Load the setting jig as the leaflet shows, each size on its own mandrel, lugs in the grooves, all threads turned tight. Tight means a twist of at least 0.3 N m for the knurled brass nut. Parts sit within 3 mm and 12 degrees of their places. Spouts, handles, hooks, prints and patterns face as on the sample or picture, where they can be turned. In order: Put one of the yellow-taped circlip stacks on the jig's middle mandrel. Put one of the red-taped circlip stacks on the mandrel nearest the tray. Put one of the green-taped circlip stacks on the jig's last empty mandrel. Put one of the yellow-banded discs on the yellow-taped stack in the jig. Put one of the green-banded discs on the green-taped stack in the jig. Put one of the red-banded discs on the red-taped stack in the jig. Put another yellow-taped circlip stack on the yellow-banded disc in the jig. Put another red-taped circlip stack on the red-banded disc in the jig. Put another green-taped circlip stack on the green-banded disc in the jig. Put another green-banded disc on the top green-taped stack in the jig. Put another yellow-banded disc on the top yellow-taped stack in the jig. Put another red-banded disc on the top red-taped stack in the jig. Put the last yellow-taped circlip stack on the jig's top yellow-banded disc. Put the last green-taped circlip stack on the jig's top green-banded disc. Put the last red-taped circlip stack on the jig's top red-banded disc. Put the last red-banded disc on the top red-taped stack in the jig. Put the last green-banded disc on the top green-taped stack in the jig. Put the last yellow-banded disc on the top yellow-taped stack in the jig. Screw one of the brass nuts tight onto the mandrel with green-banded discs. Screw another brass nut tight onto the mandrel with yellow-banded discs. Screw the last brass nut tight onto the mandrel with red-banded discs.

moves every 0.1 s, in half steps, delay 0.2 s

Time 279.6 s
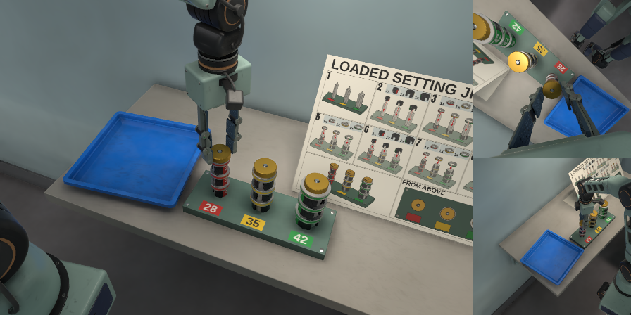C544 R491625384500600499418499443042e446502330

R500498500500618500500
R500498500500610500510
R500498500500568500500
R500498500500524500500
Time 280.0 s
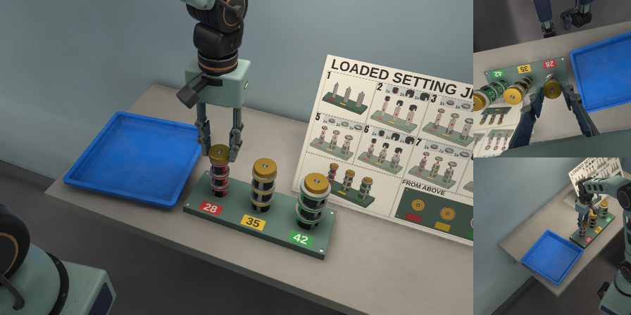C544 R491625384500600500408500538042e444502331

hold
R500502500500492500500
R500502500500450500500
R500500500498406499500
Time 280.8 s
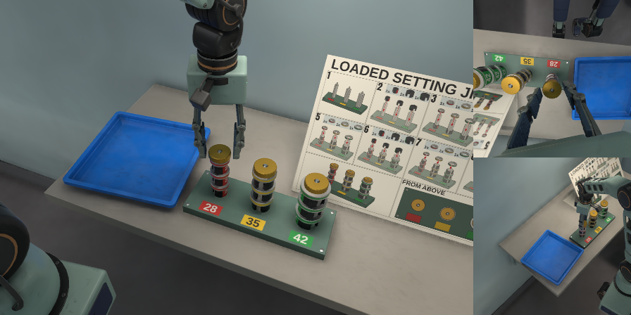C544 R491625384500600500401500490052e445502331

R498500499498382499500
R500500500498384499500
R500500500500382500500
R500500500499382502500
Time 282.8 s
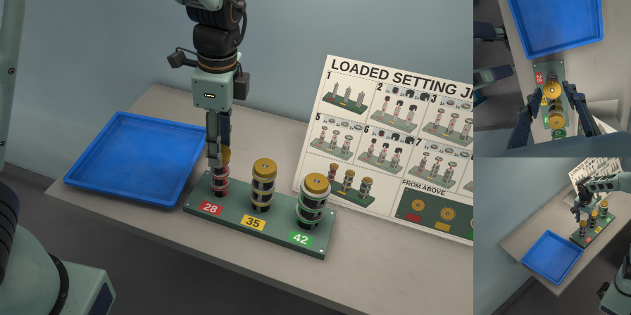C544 R491624384500600500512500599052e458504319

R500500500498380499500
R500500500500390500460
R500500500499432502460
R502500501500476500460
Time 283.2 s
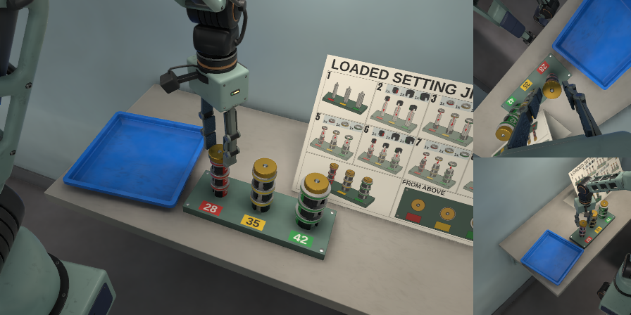C544 R491624384501600500430501572052e464506316

R500500500500498500460
R500500500500502500490
R500500500500500500490
R500500500500500500490
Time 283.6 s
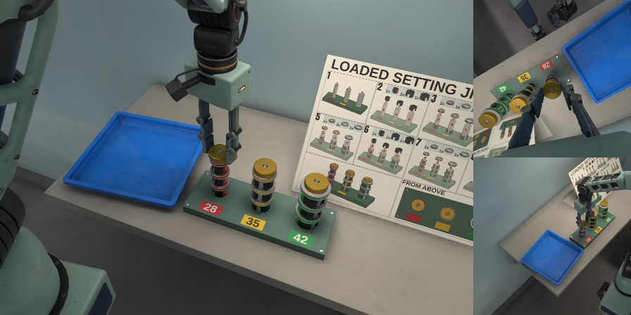C544 R491624384500600500417500556043e467507314

hold
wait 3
R500500500500550500500
R500500500500600500500
R500500500501618498500
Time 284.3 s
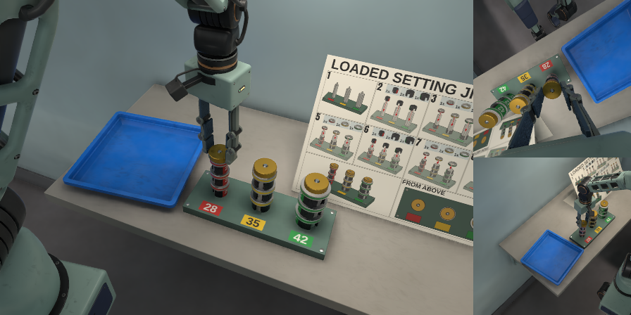C544 R491624384500600500420500560042e467507314

R500500500503618499500
R501500498503618499500
R501500498503620499500e481494509
R501500498503620499500
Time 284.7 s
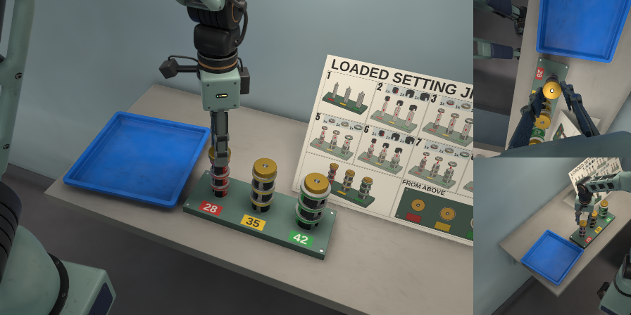C544 R491624384500600499495501600042e461504318

R501500498503620499500
R500500500501620498500
R500500500501618498500
R498500499501618498500
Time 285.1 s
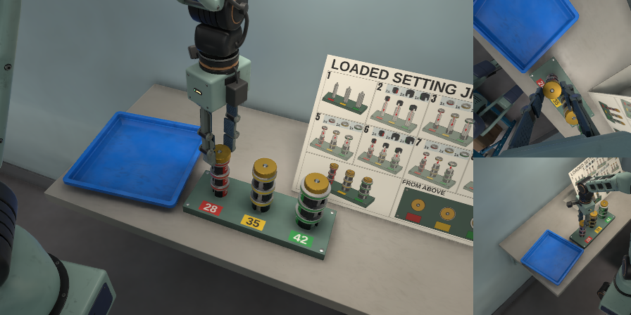C544 R491625384499600500575501566042e457503321

R498500499501618498500
R498500499501620498500
R498500499501618498500
R500500500501618498500
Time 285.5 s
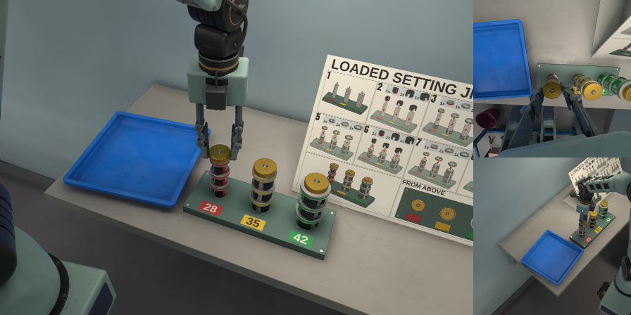C544 R491625384499600500598501482042e453503324

R500500500500618500500
R500500500500618500500
R500500500502620501500
R500500500502620501500e495500504
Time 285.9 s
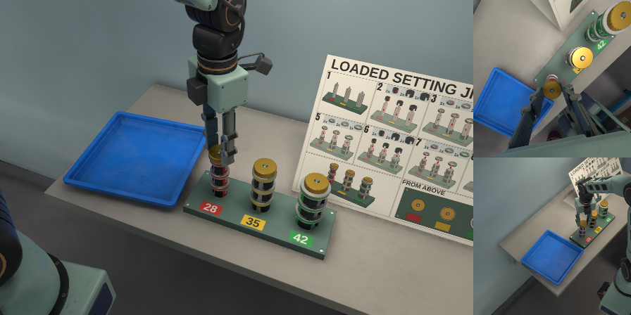C544 R491625384500600500548500412042e450502326

R500500500502620501500
R500500500503618499500
R500500500503618499500
R500500500503620499500
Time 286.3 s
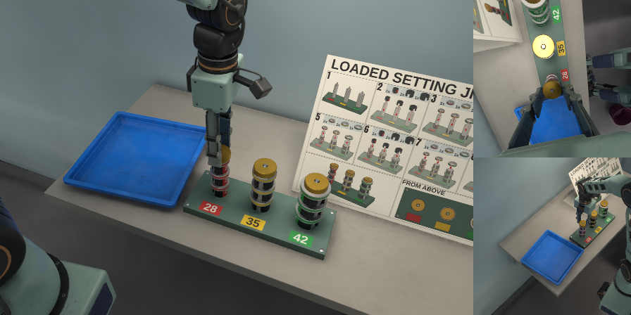C544 R491625384500600499471499404042e448502328

R500500500503620499500
R500500500501618498500
R500500500501618498500
R500500500501618498500
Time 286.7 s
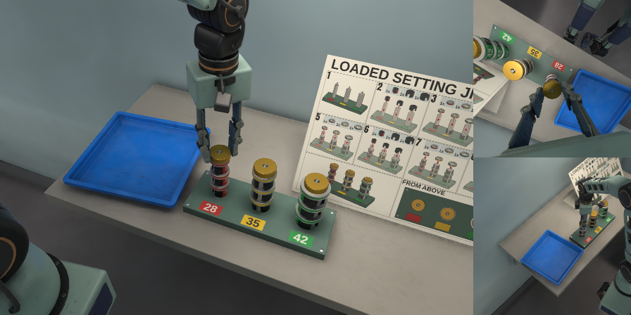C544 R491625384499600500404499473042e446502330

R500500500501612498510
R500500500500570500500
R500500500500524500500
hold
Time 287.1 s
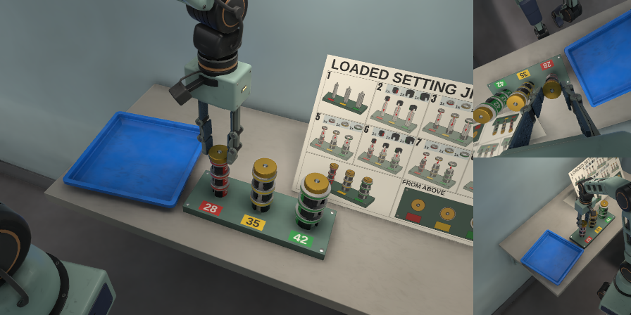C544 R491625384500600500412500547043e443502332

R500500500500490500500
R500500500500448500500
R500500500498406499500e512498488
R500500500498386499500
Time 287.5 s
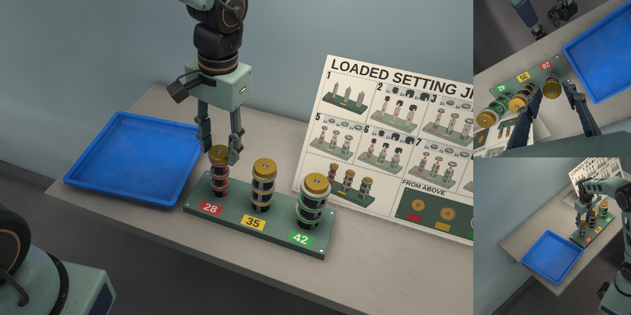C544 R491625384500600500416500554053e443502332

R500500500500382500500
R500500500500382500500
R500500500498380499500
R500500500498380499500
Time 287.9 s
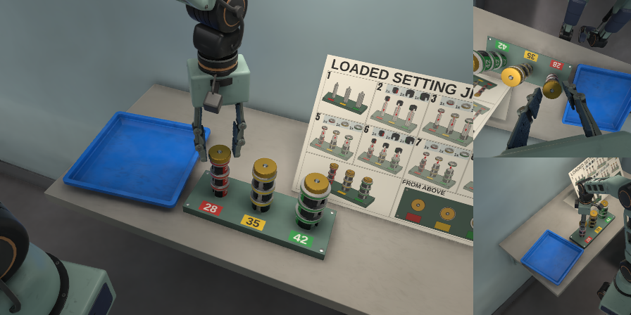C544 R491625384500600500405500468053e446502330

R500500500500382500500
R500500500500380500500
R500500500498380499500
R498500499498382499500e516502489
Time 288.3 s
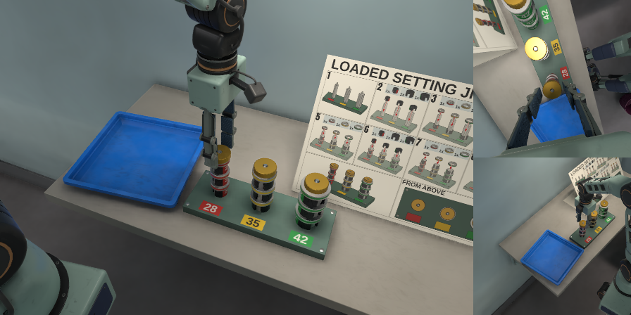C544 R491625384500600500466500406053e447502328

R498500499497380501500
R501500498497380501500
R500500500498382499500
R500500500500382500500
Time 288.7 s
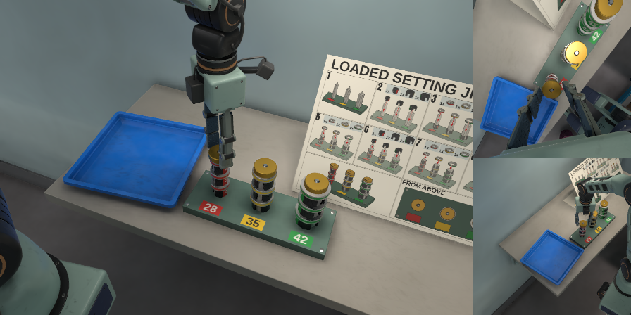C544 R491625384500600500543500410053e450502326

R500500500499382502500
R502500501497380501500
R500500500498380499500e517504487
R500500500500382500500
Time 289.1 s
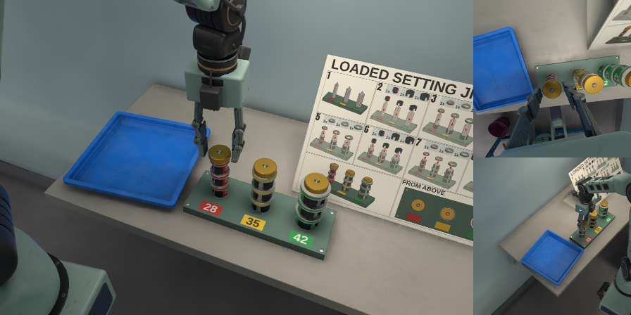C544 R491625384500600500599500488053e452502324

R501500498500380500500
R500500500498382499500
R500500500498382499500
R500500500497380501500e525506485
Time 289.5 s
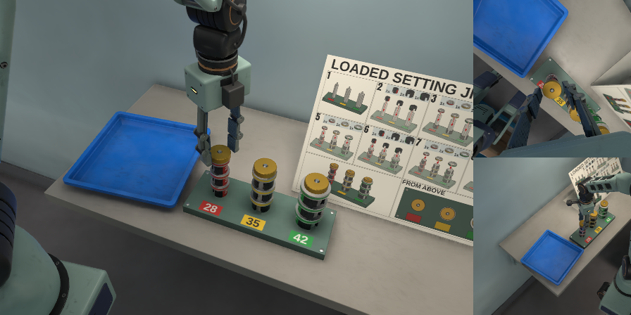C544 R491625384500600500578500562053e456503322

R500500500497382501500
R500500500499382502500
R499500502499380502500
R502500501500380500500
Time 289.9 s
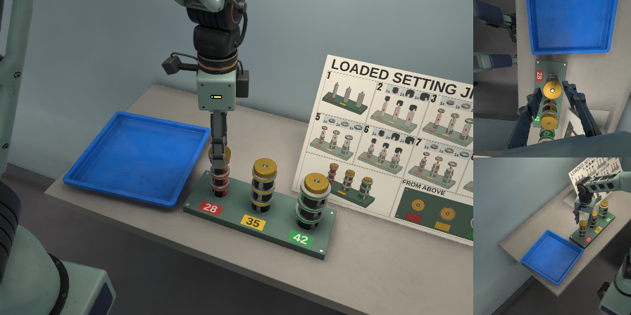C544 R491625384500600499490501600053e460504319

R502500501500390500460e532514477
R500500500500432500460
R500500500500476500460
R500500500500496500460
